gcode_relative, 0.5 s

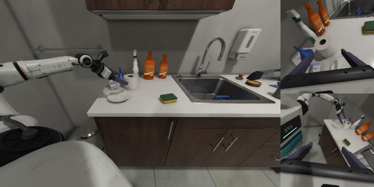R 374 -38 268, -4 76 -65, 95 24 21, 128. L 474 599 112, 80 7 -60, -9 -97 -24, 122. Camera 133 64 360, 60 61 -52, 71 -70 0

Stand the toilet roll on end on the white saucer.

T2 G91 G1 X32.8 Y7.6 Z-5.5 A-11.9 B1.6 C9.2 S125.9
